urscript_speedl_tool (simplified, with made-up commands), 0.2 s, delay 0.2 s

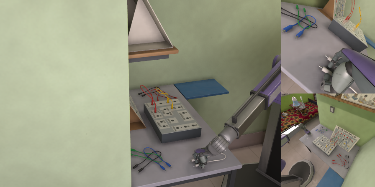R 304 1126 1308, -8 99 -7, -37 4 93, 5, tips 18 31 104, 18 65 105, 6 37 87, -8 31 79, -18 32 71. Base. Camera 1928, 0 47 88, 100 0 0

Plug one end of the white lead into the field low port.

speedl(in_tool([0.000, 0.003, 0.003, 0.00, 0.00, 0.00]), a=5)
rq_move(242)
set_thumb([0.000, 0.000, 0.000])
set_index([0.000, 0.000, 0.000])
set_middle([0.000, 0.000, 0.000])
set_ring([0.000, 0.000, 0.000])
set_little([0.000, 0.000, 0.000])
set_base([0.000, 0.000, 0.00])
